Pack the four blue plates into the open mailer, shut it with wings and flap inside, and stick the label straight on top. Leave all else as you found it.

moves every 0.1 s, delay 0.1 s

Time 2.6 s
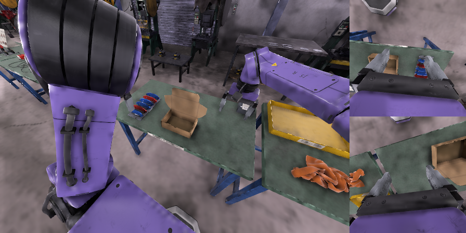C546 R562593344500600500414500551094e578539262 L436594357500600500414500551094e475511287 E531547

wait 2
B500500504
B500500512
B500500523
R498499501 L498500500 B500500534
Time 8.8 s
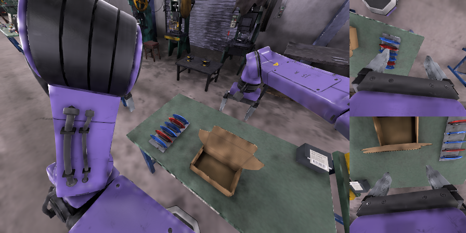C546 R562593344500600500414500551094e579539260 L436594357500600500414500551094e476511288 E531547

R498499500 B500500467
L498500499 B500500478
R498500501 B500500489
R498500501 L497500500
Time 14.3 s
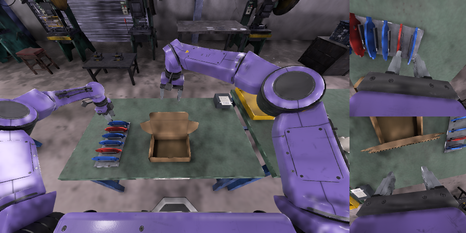C550 R489603366482598510402482496072e563544304 L396649371500600500498500600030e397560296 E500550

R481498529522504527500 L503510507
R483485529522505526494
R486474528523505526500
R489467526523504526495
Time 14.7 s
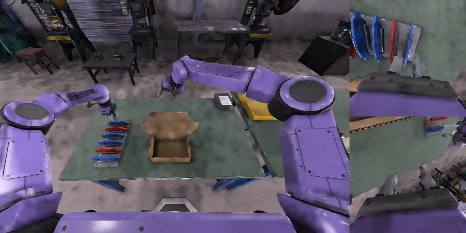C550 R482603376454581535412453492060e574550304 L396653374500600500498500600030e398563298 E500550

R492461523523503526500
R495456518523502526495e524503494
R497450512523500526500
R497446505523497526496 L500500500
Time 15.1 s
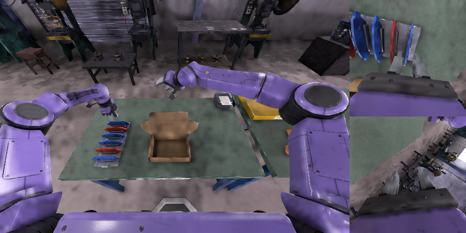C550 R480589384434550556430432479050e583552302 L396653374500600500498500600030e398563298 E500550

R498444496523494526500
R500444489523492525495
R505445483523490523500
R507447475523487521496
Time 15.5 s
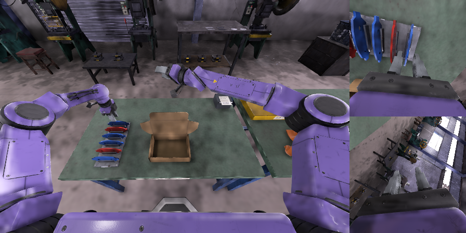C550 R479569382420511559456423454041e593567302 L397653374500600500498500600030e399563298 E500550

R507451465524484519500
R506456456524481516497
R506466449523478512500
R507476444523476508500e515495491
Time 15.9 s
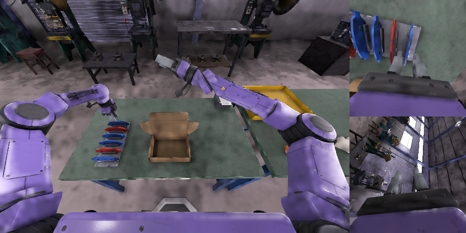C550 R481552370411477540484433427034e598577299 L396653374500600500498500600030e399563298 E500550

R507490439522474503500
R508501436521473498497
R509512437520473492500
R511521440519474488500
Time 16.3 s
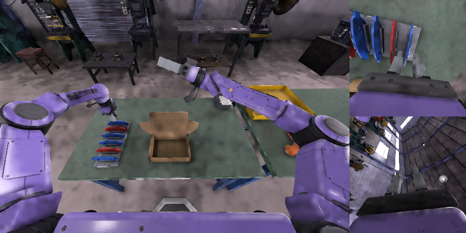C550 R484548348405469503512454412031e604572295 L396652374500600500498500600030e398562298 E500550

R514532447517475484500
R517540454516478480500
R520549463515481475500
R522553470514484473500
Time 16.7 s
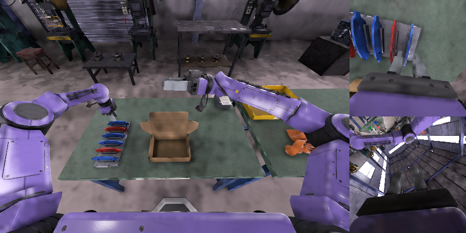C550 R488558331404487474529468410031e607567293 L396652374500600500498500600030e398562298 E500550

R524556475514486471500
R526556479514487470500
R529554485513489470500
R532551492513492470500
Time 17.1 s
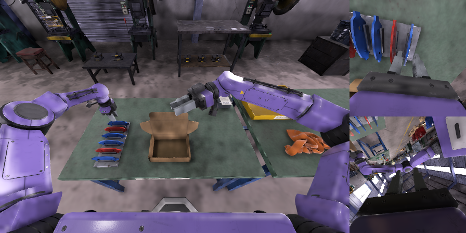C550 R497577321413525458535473410031e609560289 L396652374500600500498500600030e398562298 E500550

R535545500513496470500
R538540507513499470500
R541535514513502471500
R542532519513504471500e501483492
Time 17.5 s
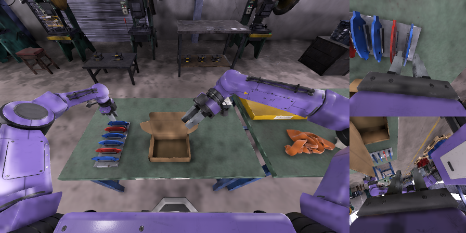C550 R511596320433564461530475408031e609552285 L396652374500600500498500600030e398562298 E500550

R543529522513506472500
R543527522513506472500
R544527523513506472500
R544526523513506472500
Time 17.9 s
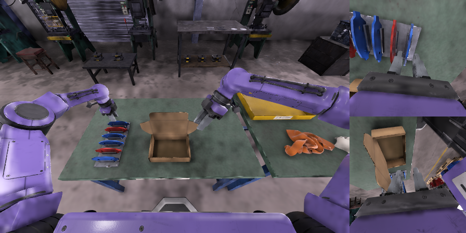C550 R524606327454585475518481404031e610549283 L396653374500600500498500600030e398563298 E500550

R544525523513506473500
R543523522513506474500e493488499
R537520518511505477500e493491501
R529515514509504482500
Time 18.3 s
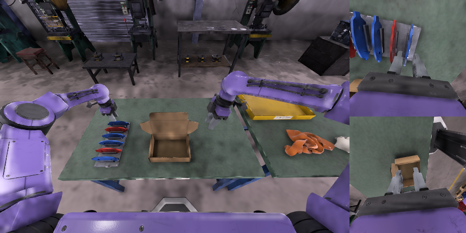C550 R540615335483598491506492401031e608543282 L397653374500600500498500600030e399563298 E500550

R517508509506502489500
hold
R502501501501500498500
hold
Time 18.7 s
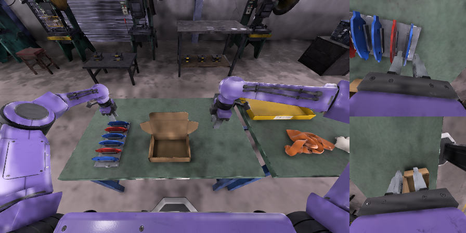C550 R547619339499600500502500400031e606541283 L396653374500600500498500600030e399563298 E500550

hold
hold
Re506512502
Re511524504
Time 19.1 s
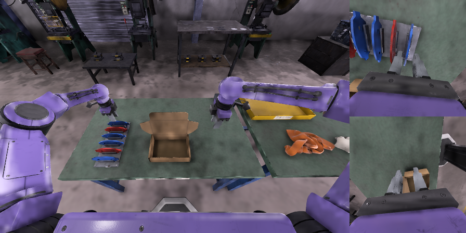C550 R547619339500600500502500400031e606542283 L396653374500600500498500600030e399563298 E500550

Re514533505
Re513534505
Re510533505
Re508531504
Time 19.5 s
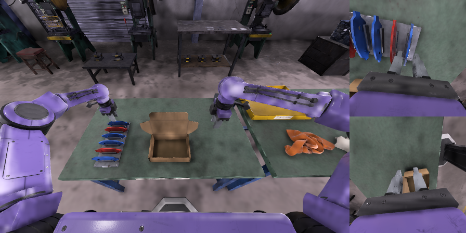C550 R547619339500600500502500400031e611554285 L396653374500600500498500600030e398563298 E500550

Re506532504
Re504530504
Re503524503
hold
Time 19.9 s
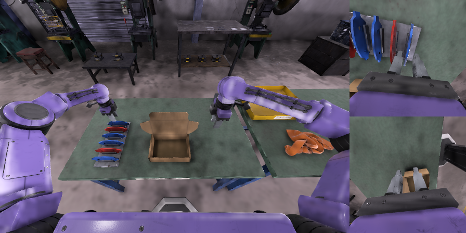C550 R547619339500600500502500400031e613562286 L396653374500600500498500600030e398563298 E500550

hold
hold
hold
Le496504498
Le492508496
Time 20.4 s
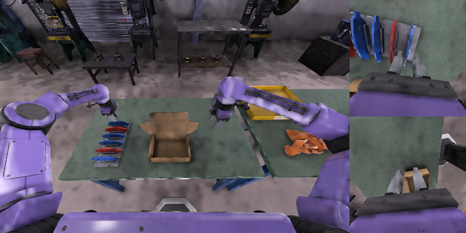C550 R547619339500600500502500400031e613566286 L397653374500600500498500600030e398563298 E500550

Le487515494
Le486517493
Le487518493
Le489518494
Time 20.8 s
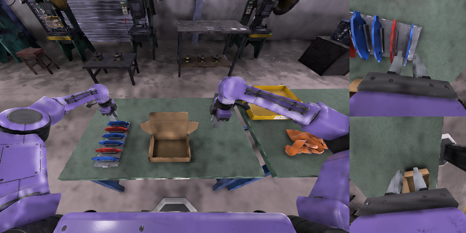C550 R547619339500600500502500400031e613566286 L397653374500600500498500600030e395567296 E500550

Le490519494
Re500500500 Le491521494
Le493521494
Le495521496
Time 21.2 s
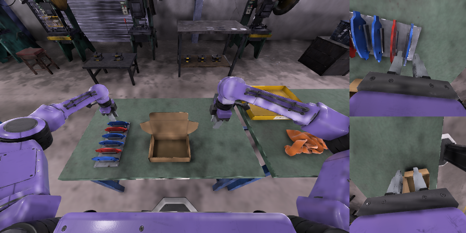C550 R547619339500600500502500400031e613566286 L396653374500600500498500600030e390576293 E500550

L500500500e496520495
Le498515497
hold
L500500500
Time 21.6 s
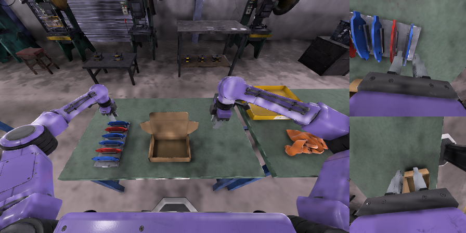C550 R547619339500600500502500400031e613566286 L396653374500600500498500600030e390581292 E500550

hold
hold
L500507500
L500514500500501500496
L500522500
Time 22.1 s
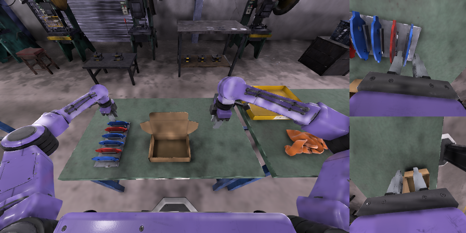C550 R547619339500600500502500400031e613566286 L396655374500600500498500600026e390582293 E500550

L500525500
L500524500501500501500
L500521500
L500513500
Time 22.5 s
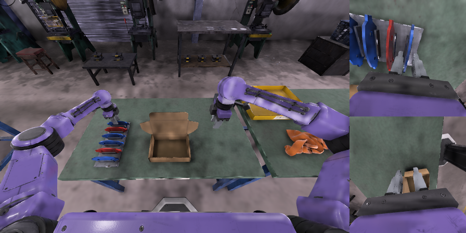C550 R547619339500600500502500400031e613566286 L396664374500600500499500600026e392585293 E500550

L500505500500500500474
hold
hold
hold
hold
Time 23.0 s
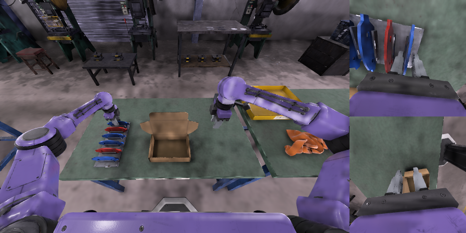C550 R547619339500600500502500400031e613566286 L396665374499600500499500600026e392586294 E500550

hold
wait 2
L500499500
L500491500
L500479500e494494497
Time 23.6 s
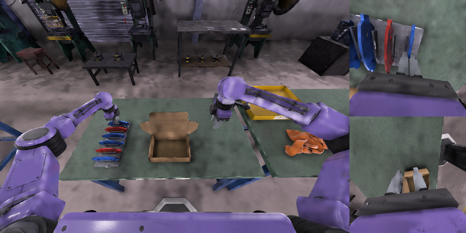C550 R547619339500600500502500400031e613566286 L396665374500600500499500600006e392586294 E500550

L501463499
L505451496501500500500
L516452484503500500500
L529461471505500500500
